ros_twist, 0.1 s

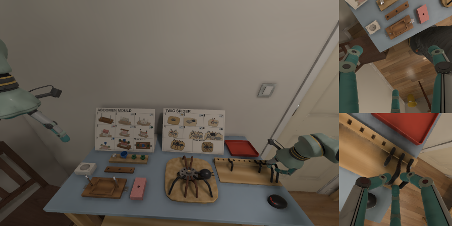R 500 -544 91, 30 -1 -95, -3 -100 0, 23, tips 0 -19 147, 17 10 147, -17 10 146. L 368 399 396, 0 0 -100, 0 -100 0, 142, tips 0 82 147, 71 -41 147, -71 -41 147. Base. Camera 116 0 629, 87 1 -50, 1 -100 0

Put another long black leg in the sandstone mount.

right_twist: {linear: {x: 0.001, y: 0.000, z: -0.013}, angular: {x: 0.00, y: 0.00, z: 0.00}}
right_gripper: {position: 0.022}
right_thumb: {thumb_x: 0.000, thumb_y: 0.000, thumb_z: 0.000}
right_index: {index_x: 0.000, index_y: 0.000, index_z: 0.000}
right_middle: {middle_x: 0.000, middle_y: 0.000, middle_z: 0.000}
left_twist: {linear: {x: 0.000, y: 0.000, z: 0.000}, angular: {x: 0.00, y: 0.00, z: 0.00}}
left_gripper: {position: 0.142}
left_thumb: {thumb_x: 0.000, thumb_y: 0.000, thumb_z: 0.000}
left_index: {index_x: 0.000, index_y: 0.000, index_z: 0.000}
left_middle: {middle_x: 0.000, middle_y: 0.000, middle_z: 0.000}
cmd_vel: {linear: {x: 0.000, y: 0.000}, angular: {z: 0.00}}
